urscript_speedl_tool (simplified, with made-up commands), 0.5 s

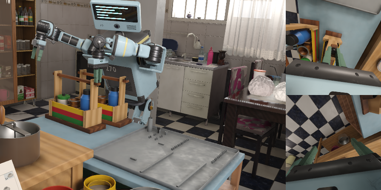R -684 286 2023, -19 97 -15, 59 -1 -80, 110. L -221 329 1635, 1 100 1, -58 1 -81, 15. Base. Camera 1397, 2 23 97, 100 -7 0

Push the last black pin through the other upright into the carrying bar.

right: speedl(in_tool([0.000, 0.000, 0.000, 0.00, 0.00, 0.00]), a=5)
right: rq_move(0)
left: speedl(in_tool([0.000, 0.000, -0.009, -0.01, 0.00, 0.00]), a=5)
left: rq_move(196)
set_base([0.000, 0.000, 0.000])
